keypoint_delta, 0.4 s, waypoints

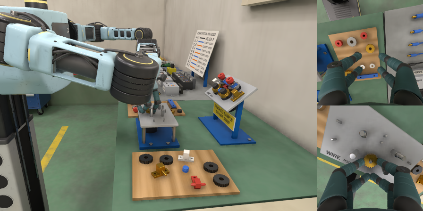R -38 289 749, 0 100 0, 63 0 -78, 24, tips 19 -19 131, 19 21 131, -19 7 127, -19 -7 127. L -71 255 1075, 0 100 0, 1 0 100, 36, tips 19 26 131, 19 -26 131, -19 -26 131, -19 26 131. Base. Camera 392, 1 34 94, 100 -3 0

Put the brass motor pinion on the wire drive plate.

R500505500510499489492499512t500511497i500481493m500497498r500503498 L500500500500500495500500504t500499500i500500500m500500500r500500500 B500500500
